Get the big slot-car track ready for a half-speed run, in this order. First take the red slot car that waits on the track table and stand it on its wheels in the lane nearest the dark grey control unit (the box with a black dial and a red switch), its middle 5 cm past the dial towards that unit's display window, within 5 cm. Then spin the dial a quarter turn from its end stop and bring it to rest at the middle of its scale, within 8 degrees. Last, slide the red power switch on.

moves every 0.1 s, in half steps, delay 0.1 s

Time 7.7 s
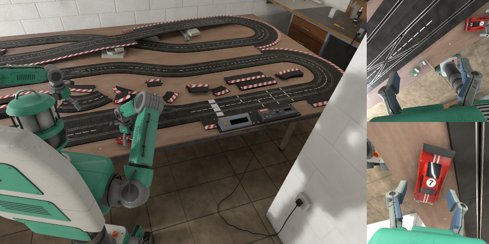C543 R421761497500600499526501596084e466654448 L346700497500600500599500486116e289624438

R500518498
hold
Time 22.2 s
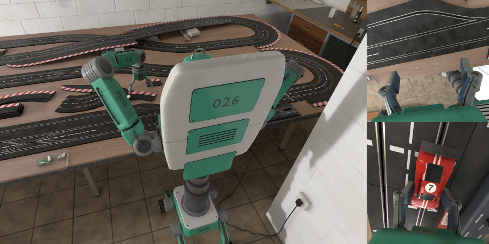C543 R668763604504600501530500405059e653660534 L440700545500600500596500529116e413624466

hold
R500498497500500497500
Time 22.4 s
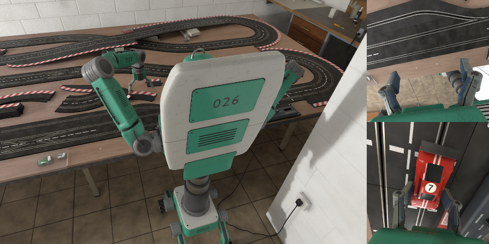C543 R668763604504600501530499405079e653660534 L440700545500600500596500529116e413624466

hold
hold
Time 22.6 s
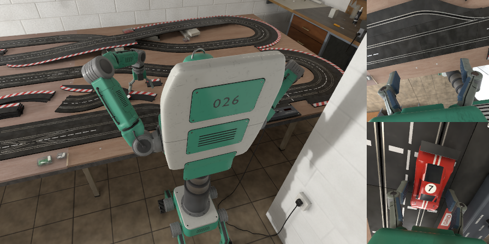C543 R668763604505600501530499405080e652660534 L440700545500600500596500529116e413624466

R498492496
R500478497502500501500
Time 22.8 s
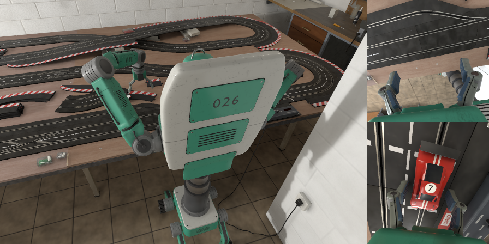C543 R668763604505600501530499405080e652660534 L440700545500600500596500529116e413624466

R500460497
R498442493
